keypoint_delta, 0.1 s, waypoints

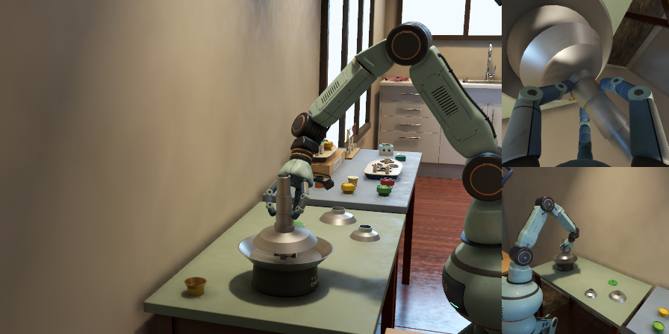R 93 461 1538, -26 81 -53, -36 -59 -72, 48, tips 0 -29 146, 29 16 146, -30 16 146. Base. Camera 650, 0 21 98, 100 0 0

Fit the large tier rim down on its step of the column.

R500505499499497497503502503t500501500i500500500m501500500 B500500500
